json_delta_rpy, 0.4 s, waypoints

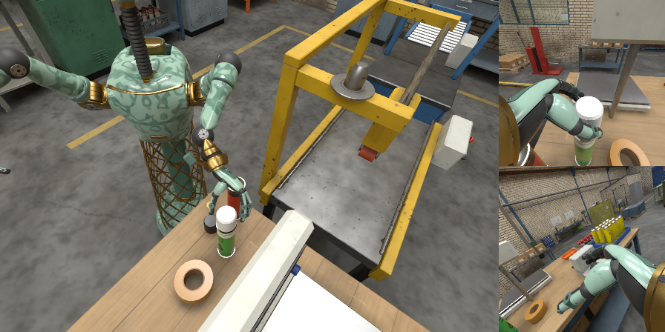R 458 -298 307, 35 88 -33, 93 -36 4, 81, tips 13 -10 103, 18 89 104, 3 90 105. L 542 220 244, 67 -23 -71, -33 -94 0, 65, tips 13 0 105, 18 -78 106, 3 -78 105. Camera 826 193 793, -61 15 -78, 14 99 7

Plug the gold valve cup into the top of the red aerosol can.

{"right": {"position": {"x": 0.0, "y": -0.1, "z": -0.1}, "rotation": {"roll": 0.0, "pitch": -0.1, "yaw": 0.0}}, "left": {"position": {"x": -19.1, "y": 0.2, "z": 13.5}, "rotation": {"roll": 0.1, "pitch": 0.8, "yaw": 1.5}, "thumb": {"thumb_x": -0.2, "thumb_y": -0.1, "thumb_z": 0.0}, "index": {"index_x": -0.1, "index_y": 0.4, "index_z": -0.1}, "middle": {"middle_x": 0.1, "middle_y": -0.2, "middle_z": 0.0}}}
